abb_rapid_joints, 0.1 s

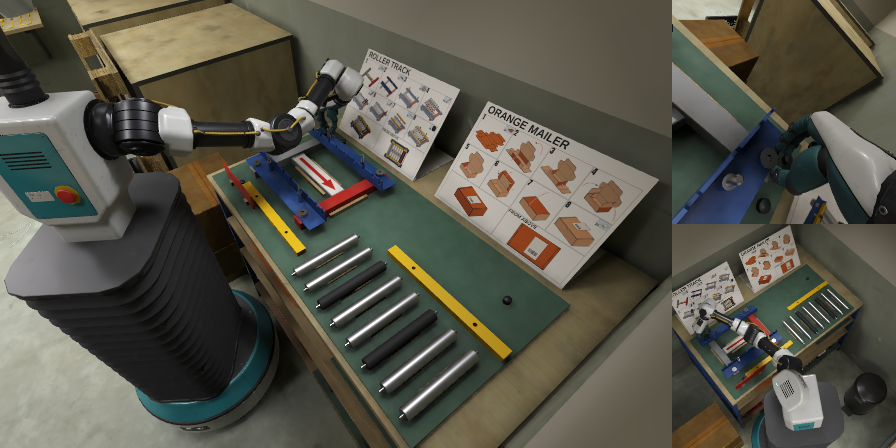R joints 46 51 54 72 -90 -66, 501 -569 61, 0 0 -100, 74 68 0, 20, tips 15 28 124, 23 63 125, 6 64 125, -10 41 66, -21 39 60. Torso joints 273. Base. Camera -639 -605 757, 69 3 -73, -3 -100 -6
MoveAbsJ [46.0,51.3,54.0,72.3,-89.9,-66.4], vmax, fine, tool0;
g_MoveTo 20.2;
Set_thumb [15.3,28.4,123.9];
Set_index [23.1,62.7,124.6];
Set_middle [6.1,64.5,124.6];
Set_ring [-10.2,40.6,66.0];
Set_little [-21.3,38.8,59.9];
Set_torso [272.6];
Set_base [0.0,0.0,0.0];

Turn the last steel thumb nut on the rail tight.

MoveAbsJ [40.5,53.4,60.6,76.3,-88.3,-62.7], vmax, fine, tool0;
g_MoveTo 21.7;
Set_thumb [15.3,28.8,124.0];
Set_index [23.6,64.9,125.6];
Set_middle [6.1,64.9,124.7];
Set_little [-21.0,38.8,60.0];
Set_base [0.0,0.2,0.0];
